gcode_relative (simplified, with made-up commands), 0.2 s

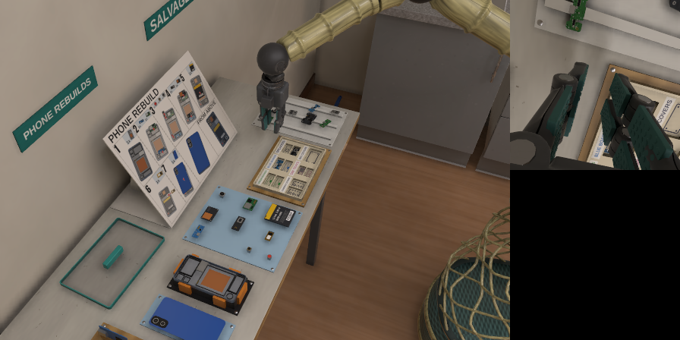R 906 -64 921, -1 -6 -100, -98 22 0, 27. Base. Camera 720 1119 1904, 14 -70 -70, -98 -20 0

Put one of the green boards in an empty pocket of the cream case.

G91 G1 X12.6 Y-39.3 Z-4.2 A-1.2 B0.1 C0.0 S27.4
